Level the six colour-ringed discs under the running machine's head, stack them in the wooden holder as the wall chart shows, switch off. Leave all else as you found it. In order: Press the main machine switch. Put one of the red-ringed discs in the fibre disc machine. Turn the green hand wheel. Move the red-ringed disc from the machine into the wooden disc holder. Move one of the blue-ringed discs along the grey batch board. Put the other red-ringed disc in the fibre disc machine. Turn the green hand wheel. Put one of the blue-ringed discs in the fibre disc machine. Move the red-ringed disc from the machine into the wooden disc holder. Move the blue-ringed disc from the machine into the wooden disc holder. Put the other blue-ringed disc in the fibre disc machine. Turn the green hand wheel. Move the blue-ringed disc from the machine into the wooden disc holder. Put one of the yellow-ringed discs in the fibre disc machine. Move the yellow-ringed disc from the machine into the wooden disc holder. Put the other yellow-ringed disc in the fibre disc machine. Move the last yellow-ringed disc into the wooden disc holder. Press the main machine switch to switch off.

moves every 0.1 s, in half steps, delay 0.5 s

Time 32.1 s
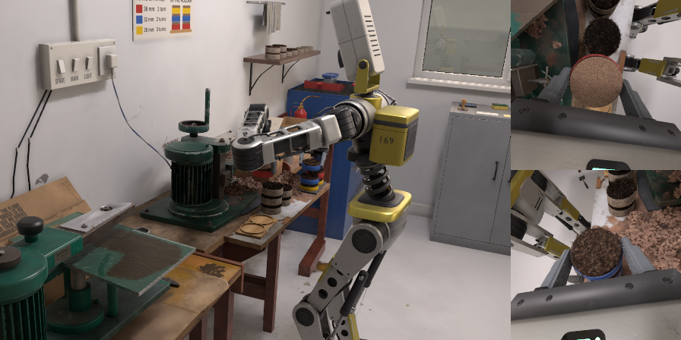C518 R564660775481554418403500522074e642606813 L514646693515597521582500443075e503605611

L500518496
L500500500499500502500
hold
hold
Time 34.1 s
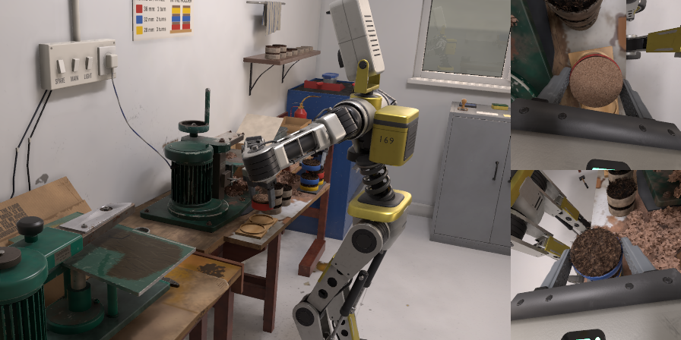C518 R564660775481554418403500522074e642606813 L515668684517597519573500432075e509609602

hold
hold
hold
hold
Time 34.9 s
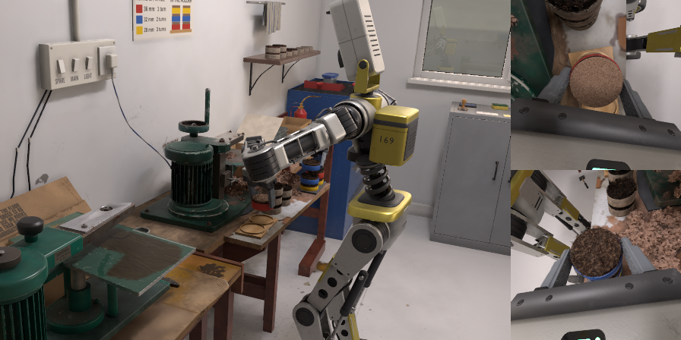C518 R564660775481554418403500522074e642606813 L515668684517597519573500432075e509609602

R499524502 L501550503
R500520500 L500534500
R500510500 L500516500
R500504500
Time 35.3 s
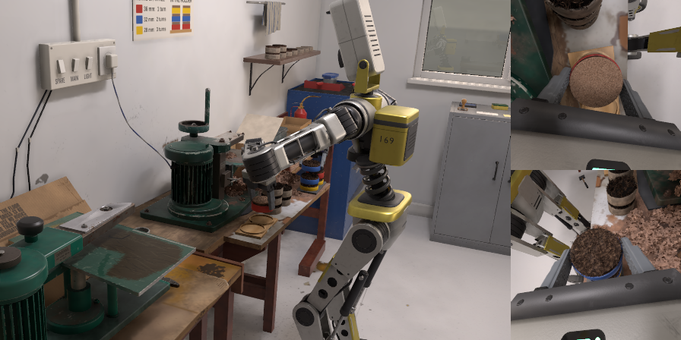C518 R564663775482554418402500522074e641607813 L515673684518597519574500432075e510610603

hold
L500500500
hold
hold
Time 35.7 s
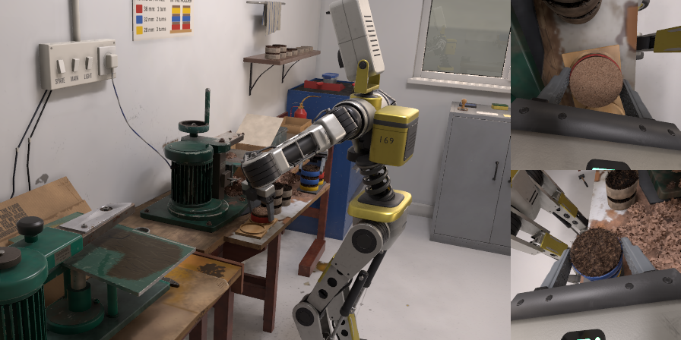C518 R564666775481554418403500522074e640608813 L515681685518597519573500432075e510613604

hold
hold
hold
hold
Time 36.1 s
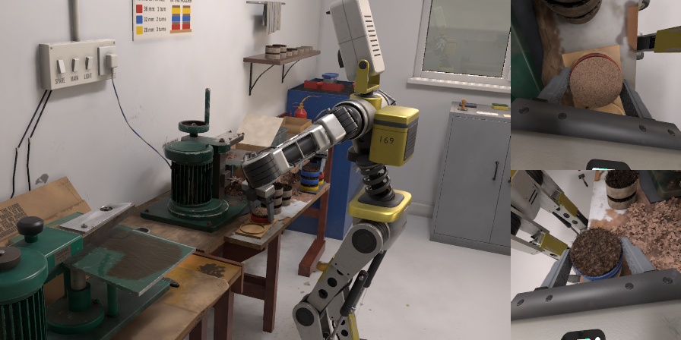C518 R564667775481554418403500522074e640608813 L515681685518597519573500432075e510613604

hold
hold
hold
hold
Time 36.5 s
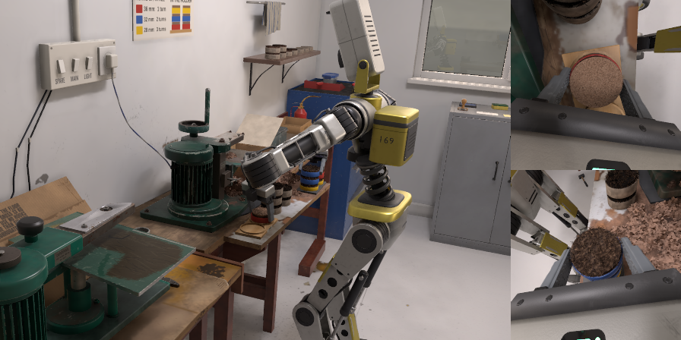C518 R564667775481554418403500522074e640608813 L515681685517597519573500432075e510613604

hold
hold
hold
R500500500500500500526 L500500500500500500525
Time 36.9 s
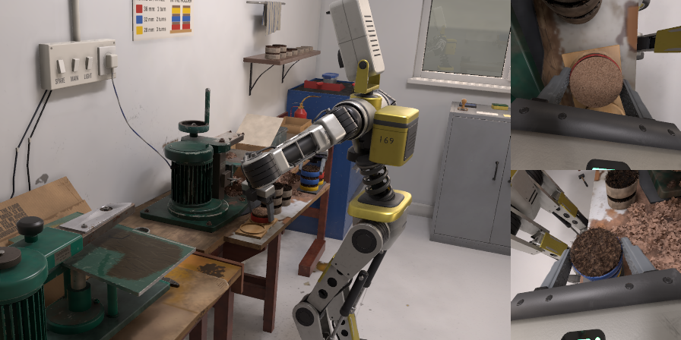C518 R564667775481554418403500522074e640608813 L515681685517597519573500432075e510613604

hold
hold
hold
hold
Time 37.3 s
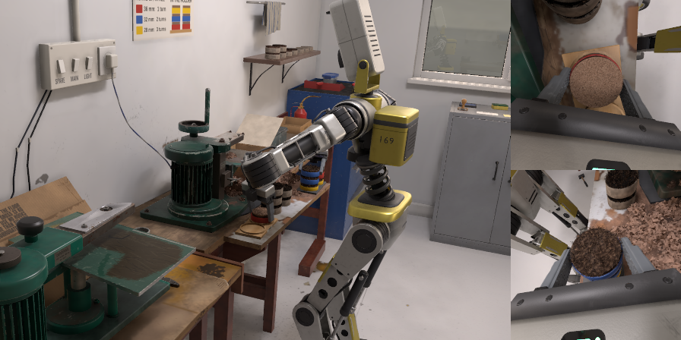C518 R564667775481554418403500522074e640608813 L515681685517597519573500432075e510613604

R500472500 L499476502
R502428501 L500436504
R510422525 L501410510
R521450561 L500406514
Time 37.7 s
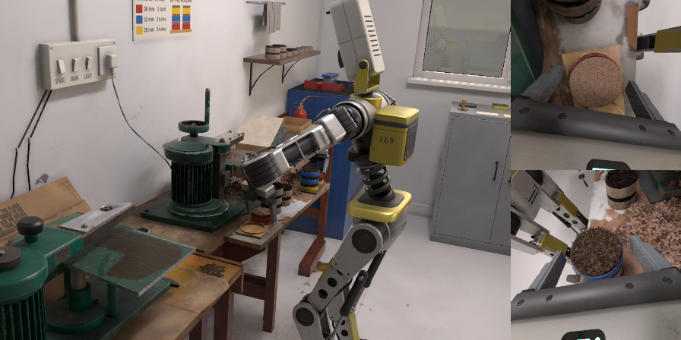C518 R564667775481554418403500522100e640608813 L515681685518597519573500432100e510613604

R527476588 L499408523
R530492598 L500410531
R529518589 L500410533e469476537
R525546573 L498412532
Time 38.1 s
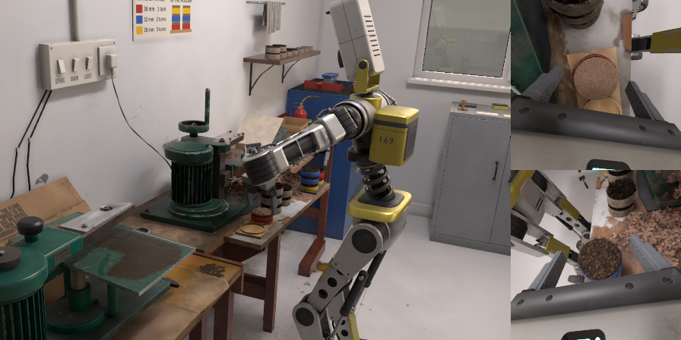C518 R565655777481555418403500522100e643602814 L515669686517597519574500432100e509610604

R516548546 L499436523
R505526518 L501472510
R502506501
hold
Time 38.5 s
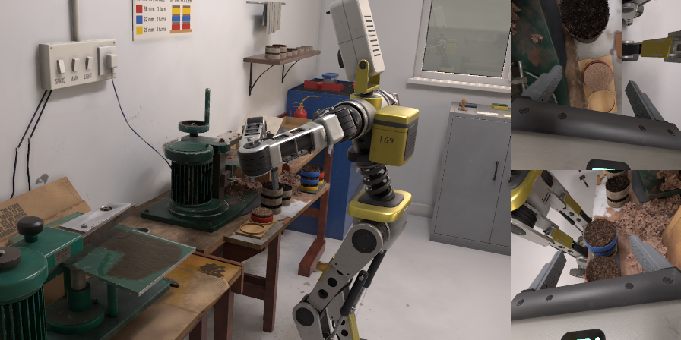C518 R571653797481554418403500523100e644600814 L515648692517597519574500432100e503605610

hold
hold
hold
hold
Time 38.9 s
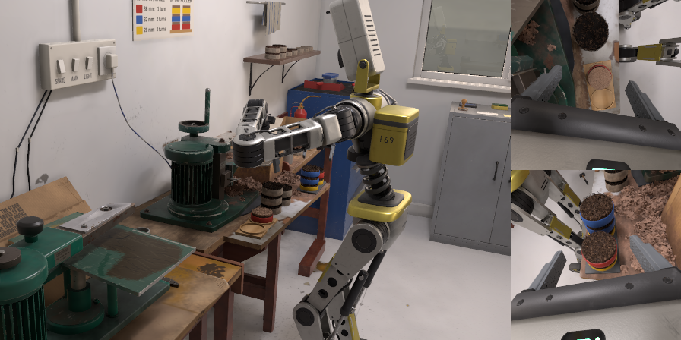C518 R573659803481554418403500522100e641604814 L515640695517597519574500432100e500603614

hold
hold
hold
hold
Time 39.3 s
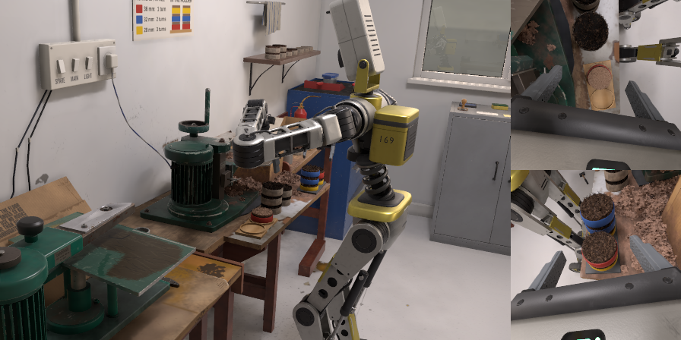C518 R573660803481554418403500522100e641604814 L515640695517597519574500432100e500603614

hold
hold
hold
hold
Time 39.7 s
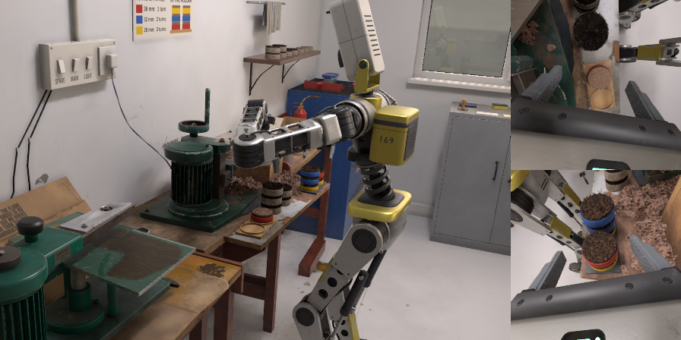C518 R573660803481554418403500522100e641604814 L515640695517597519574500432100e500603614

hold
R495526485
R492554469
R492560464
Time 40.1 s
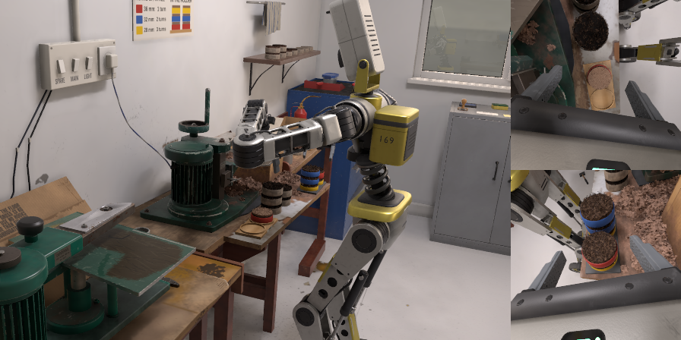C518 R573660803481554418403500522100e641604814 L515640695517597519574500432100e500603614

R493552470
R495538478
R498524485
R500512493
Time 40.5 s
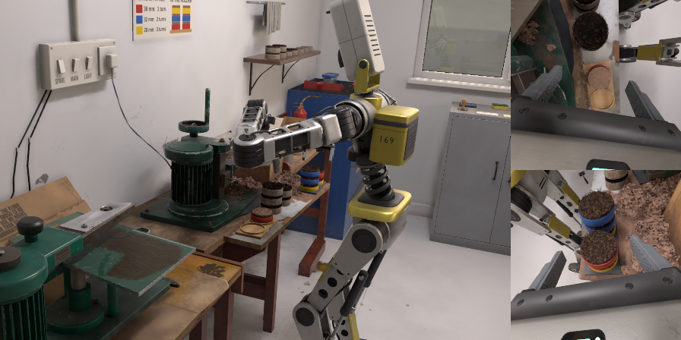C518 R572665800481554418403500522100e641606813 L515640695517597519574500432100e500603614

hold
hold
R500500500500500500470
hold
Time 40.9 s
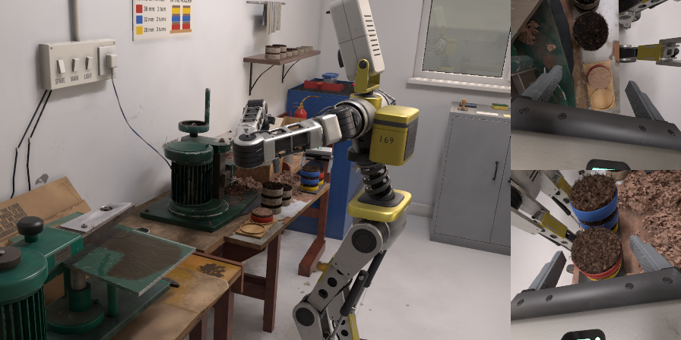C518 R571674795481554418403500522100e639611812 L515640695517597519574500432100e500603614

hold
hold
R500496500
R500482500500500500494
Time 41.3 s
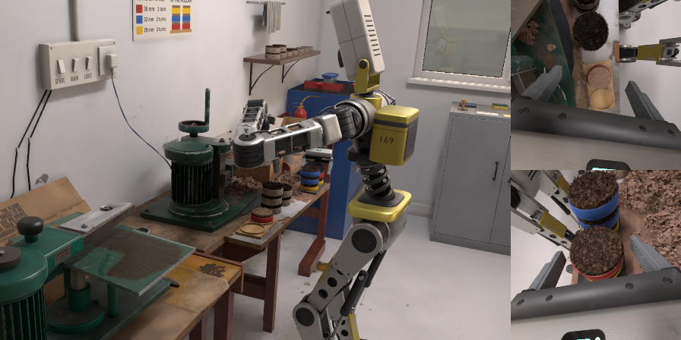C518 R571675794481554418403500522082e639611812 L515640695517597519574500432100e500603614

R499464502
R499434502
R497408498
R483400489
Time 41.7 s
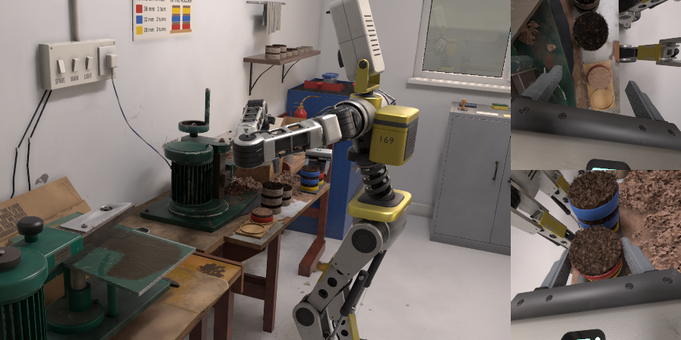C518 R571674794481554418403500522074e639611812 L515640695517597519574500432100e500603614

R468408480
R450418471
R438426463
R428440457
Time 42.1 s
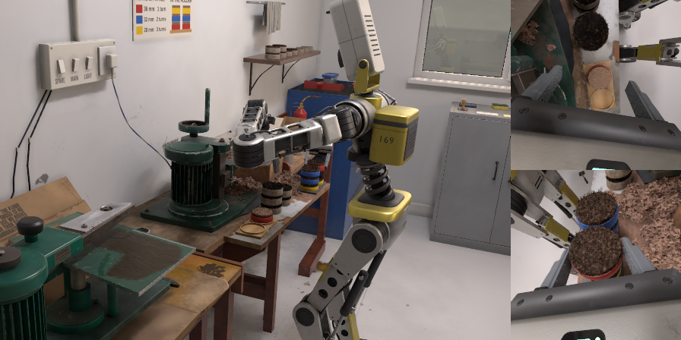C518 R571661794481555418403500522074e643603813 L515640695517597519574500432100e500603614

R421458452
R415478448e427536506
R413494447
R411502446
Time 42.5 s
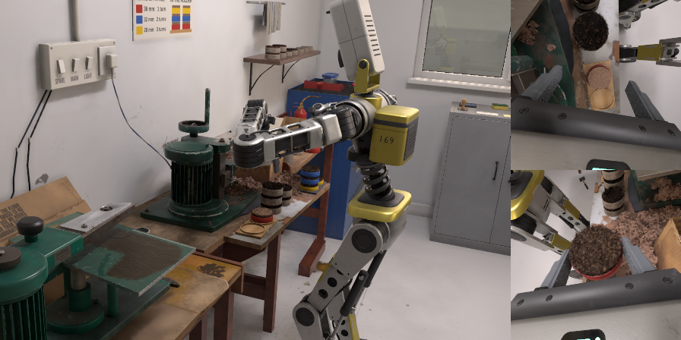C518 R561642788482555418402500522074e640602814 L515640695517597519574500432100e500603614

R411504446
R411506446
R410506448
R411506446
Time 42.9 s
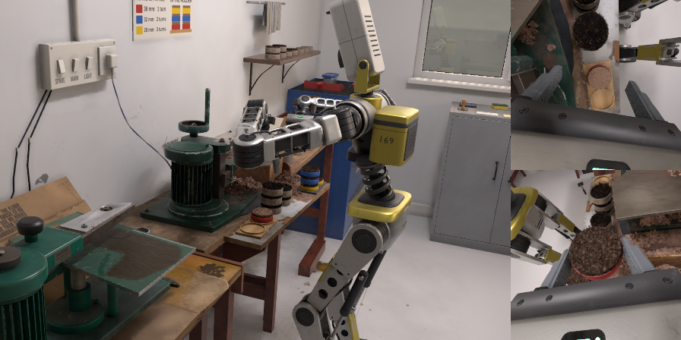C518 R542636777482555418402500522074e624611815 L515640695517597519574500432100e500603614

R418506450
R450504471
hold
R502500501
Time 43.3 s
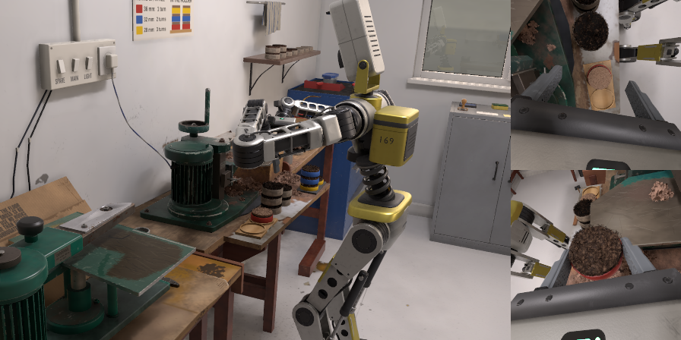C518 R522637765482554418402501522074e604617812 L515640695517597519574500432100e500603614

hold
hold
hold
hold
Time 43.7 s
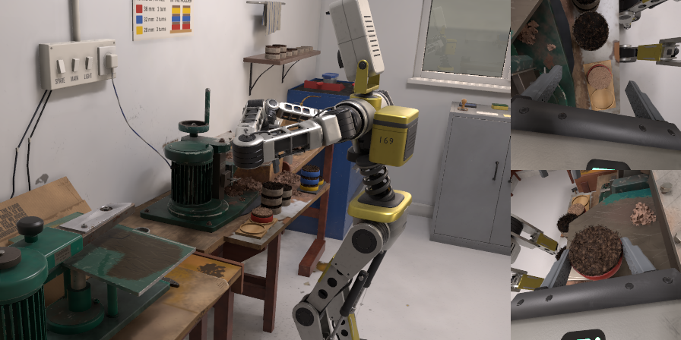C518 R511638758482555418402500522074e592619807 L515640695517597519573500432100e500603614

R502500501
hold
hold
hold
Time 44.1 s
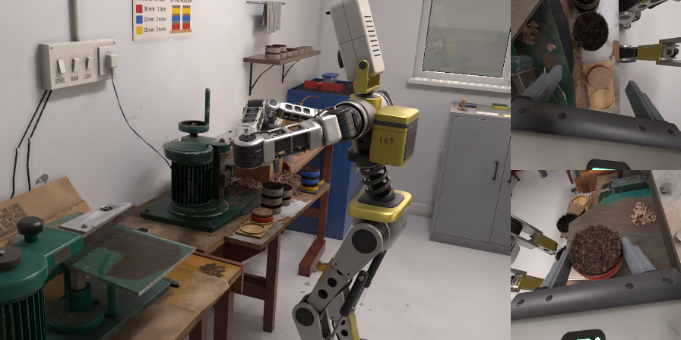C518 R511638758481554418403500522074e593619808 L515640695517597519574500432100e500603614

hold
hold
hold
hold
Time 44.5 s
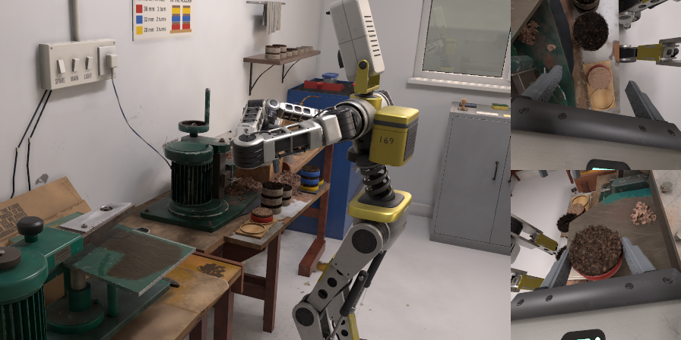C518 R511638758481554418403500522074e593619808 L515640695517597519574500432100e500603614

hold
hold
hold
hold
